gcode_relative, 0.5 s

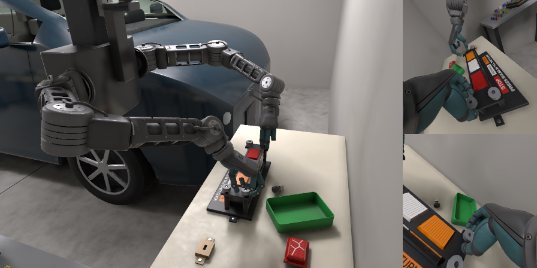R 599 -169 962, 1 -1 -100, 99 12 1, 35, tips 15 22 124, 24 72 126, 7 72 126, -10 40 66. L 599 130 965, -1 1 -100, -16 99 1, 35, tips 15 -22 124, 24 -71 125, 6 -71 125, -10 -41 66. Base. Camera 770 -866 1517, -36 82 -45, 93 37 -6

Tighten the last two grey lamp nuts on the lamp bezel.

T1 G91 G1 X0.0 Y-0.8 Z-0.2 A-0.4 B0.2 C34.4 S35.3
T2 G91 G1 X0.2 Y0.5 Z-0.5 A0.1 B-0.5 C35.0 S34.6
